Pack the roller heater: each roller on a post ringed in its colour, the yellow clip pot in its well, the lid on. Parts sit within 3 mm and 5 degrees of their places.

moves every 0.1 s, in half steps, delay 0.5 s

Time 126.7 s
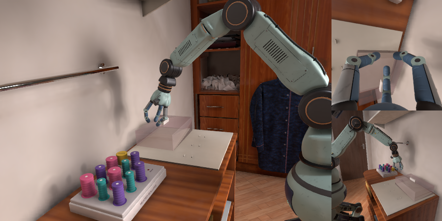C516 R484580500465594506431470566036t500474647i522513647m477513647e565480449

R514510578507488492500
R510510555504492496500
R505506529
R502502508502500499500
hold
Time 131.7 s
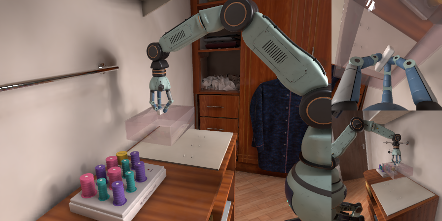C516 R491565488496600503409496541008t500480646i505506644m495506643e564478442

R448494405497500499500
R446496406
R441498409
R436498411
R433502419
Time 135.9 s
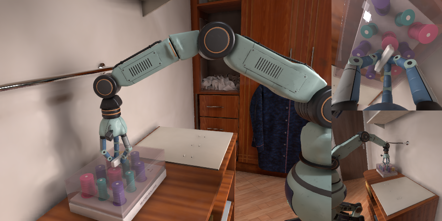C516 R455588425498600500409499540013t500477647i507507645m493507644e538499422

R500468500i504501500
R503444501t500496500i506503500m494503500
R507422501m495503500
R515412499t500493500i507504500m493504500
R525416496
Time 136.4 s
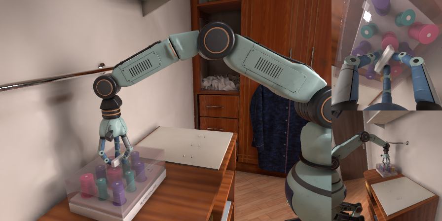C516 R455588425499600500409499540031t500474646i519512646m481511646e538499422

R531428496t500494500i505503500m495503500
R530446498
R522468500
R509488500
hold
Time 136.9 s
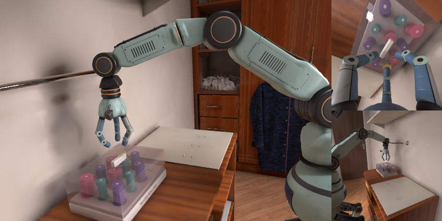C516 R457570425498600500409498540047t500468646i527516646m473515646e543493421

R500502500
hold
R500500500
hold
hold
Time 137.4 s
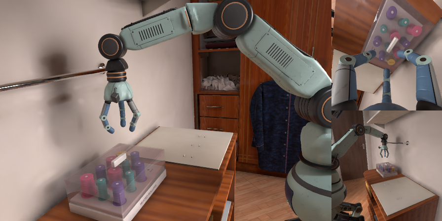C516 R463560424498600500409498540056t500464646i531518646m469518646e550485421

hold
hold
hold
hold
hold
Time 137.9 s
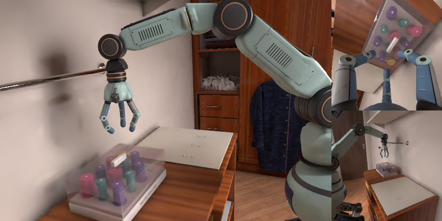C516 R463560424498600500409499540056t500464646i531518646m469518646e549485421

hold
hold
hold
hold
hold
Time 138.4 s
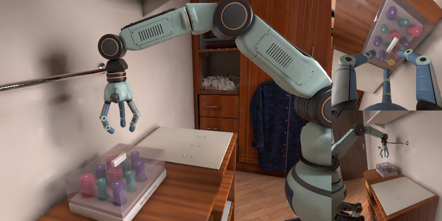C516 R463560424498600500409499540056t500464646i531518646m469518646e549485421

done
